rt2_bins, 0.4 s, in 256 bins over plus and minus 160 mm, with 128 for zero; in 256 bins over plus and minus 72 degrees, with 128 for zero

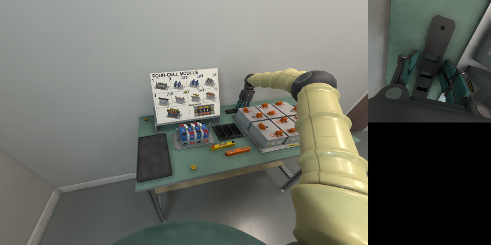R 931 -604 19, -1 1 -100, -100 -8 1, 58. Base. Camera 135 -15 627, 75 -12 -65, -16 -99 0

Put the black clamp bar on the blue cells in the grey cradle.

0 128 129 127 128 128 128 123 128 128 128
